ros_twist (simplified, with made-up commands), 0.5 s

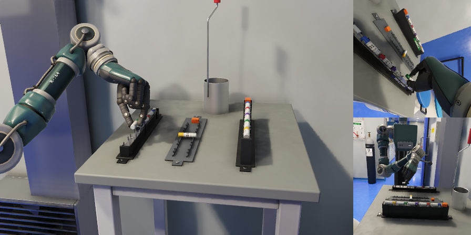R 495 -7 937, 7 -45 -89, 98 -13 15, 0, tips 15 36 124, 16 58 126, 7 44 68, -10 41 60, -22 41 54. Base. Camera 626 -780 1214, -4 94 -33, 100 4 -3

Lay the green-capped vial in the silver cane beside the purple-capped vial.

twist: {linear: {x: -0.002, y: 0.000, z: -0.002}, angular: {x: 0.00, y: 0.00, z: -0.03}}
gripper: {position: 0.000}
thumb: {thumb_x: 0.000, thumb_y: 0.000, thumb_z: 0.000}
index: {index_x: 0.000, index_y: 0.000, index_z: 0.000}
middle: {middle_x: 0.000, middle_y: 0.000, middle_z: 0.000}
ring: {ring_x: 0.000, ring_y: 0.000, ring_z: 0.000}
little: {little_x: 0.000, little_y: 0.000, little_z: 0.000}
cmd_vel: {linear: {x: 0.000, y: 0.000}, angular: {z: 0.000}}
